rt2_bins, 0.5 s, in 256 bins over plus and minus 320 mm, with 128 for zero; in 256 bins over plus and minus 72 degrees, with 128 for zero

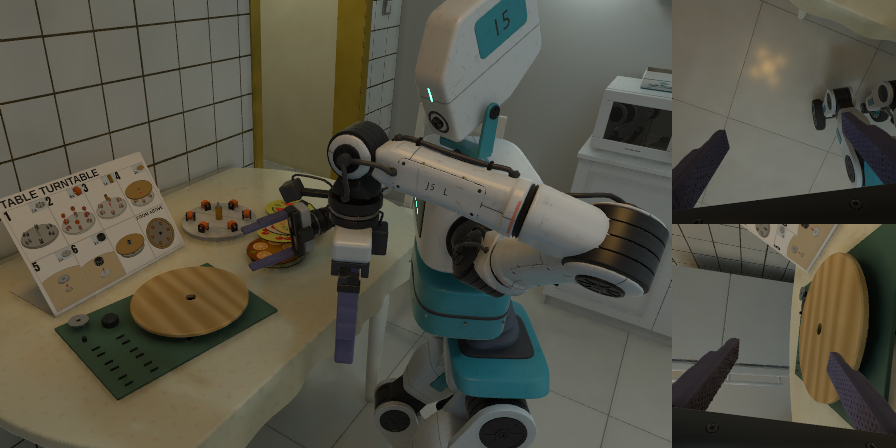R 529 -135 137, 80 58 -15, -13 -9 -99, 100. L 270 385 342, 0 0 -100, 0 -100 0, 128. Base. Camera 262 995 820, 4 -88 -47, -100 -7 5

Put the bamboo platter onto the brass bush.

0 128 128 121 128 128 128 56 128 128 128 128 128 128 0 128 128 128
